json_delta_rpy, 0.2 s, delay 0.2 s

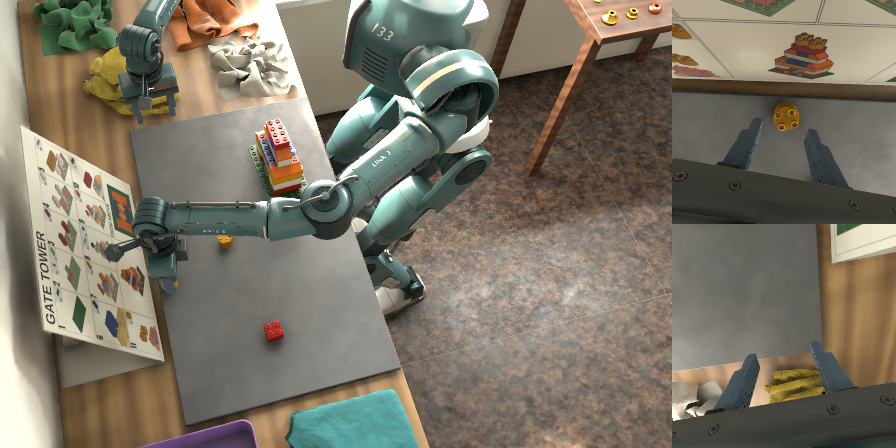R 544 -122 115, 1 0 -100, 100 -3 1, 60. L 620 230 60, 0 1 -100, -29 -96 -1, 50. Base. Camera 626 932 1373, -23 -45 -86, -92 38 5

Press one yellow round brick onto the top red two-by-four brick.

{"left": {"rotation": {"roll": 0.0, "pitch": 0.1, "yaw": -0.3}}}
